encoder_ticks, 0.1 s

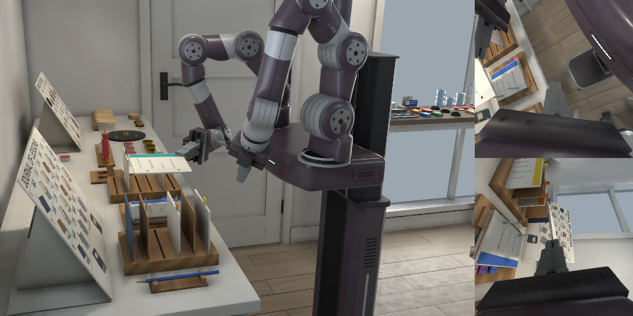R joints 11 30 53 122 -59 -100 61, 369 -56 1026, 68 73 -5, -6 13 99, 3. L joints 8 -11 41 137 65 35 -19, 242 97 1006, 3 -52 -85, -77 54 -36, 0. Torso joints 752. Base. Camera 645 1284 1426, -30 -91 -28, -95 30 3
2169,2387,2651,3437,1380,907,2743,3,2140,1925,2509,3603,2786,2449,1836,0,752,0,0,2048

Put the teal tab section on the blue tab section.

2163,2456,2693,3391,1397,857,2735,0,2140,1924,2511,3602,2788,2450,1834,0,752,0,0,2048
